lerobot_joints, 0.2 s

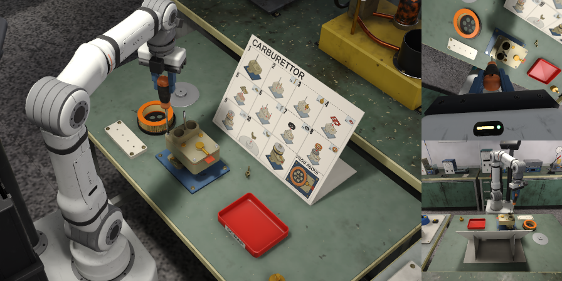R joints -27 -7 106 0 81 -7, 378 162 281, 0 0 -100, 56 -83 0, 31. Torso joints 352. Base. Camera -184 -829 1292, 40 55 -73, 81 -58 0
{"j1.pos": -27.1, "j2.pos": -7.2, "j3.pos": 106.0, "j4.pos": -0.1, "j5.pos": 81.5, "j6.pos": -7.3, "grip.pos": 28, "t1.pos": 351.8, "forward.pos": 0.0, "left.pos": 0.0, "turn_left.pos": 0.0}

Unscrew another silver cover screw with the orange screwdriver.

{"j1.pos": -27.2, "j2.pos": -7.2, "j3.pos": 106.3, "j4.pos": 0.1, "j5.pos": 81.4, "j6.pos": -39.4, "grip.pos": 0, "t1.pos": 351.6, "forward.pos": 0.1, "left.pos": 0.0, "turn_left.pos": 0.0}
